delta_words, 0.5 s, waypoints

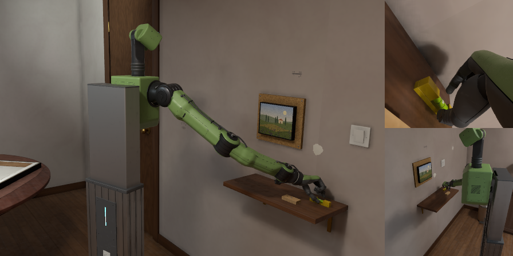R 588 607 1548, 56 80 -23, 75 -36 56, 17, tips 15 24 124, 15 69 126, 6 43 74, -10 40 66. Base. Camera 1517, 0 19 98, 100 -2 0

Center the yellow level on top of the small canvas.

R down 7 away 1 tipaway 0 close 6t501505500i500494500m500500500r500500500 B500500500
